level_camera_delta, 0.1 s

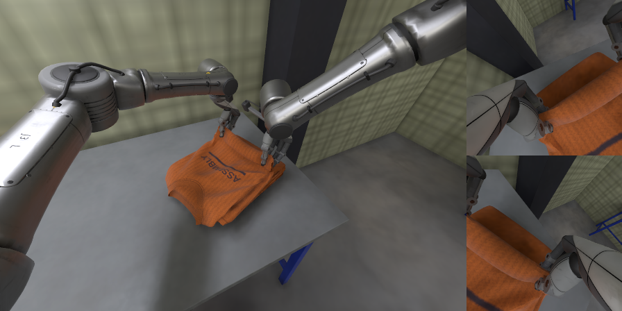R 113 439 458, -25 94 -24, 67 35 65, 6, tips 15 31 135, 26 54 136, 5 54 137, -11 49 130. L -31 438 608, -25 94 -25, -67 -35 -65, 4, tips 16 -34 135, 25 -53 135, 7 -55 137, -11 -51 130. Base. Head 0 42. Camera 1363, 0 67 74, 100 0 0

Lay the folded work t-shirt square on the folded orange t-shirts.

R503506503500501501494t505541483i493478489m500487493r500497499 L503506504500501501496t505462484i494520490m499514492r500503499 B500500500
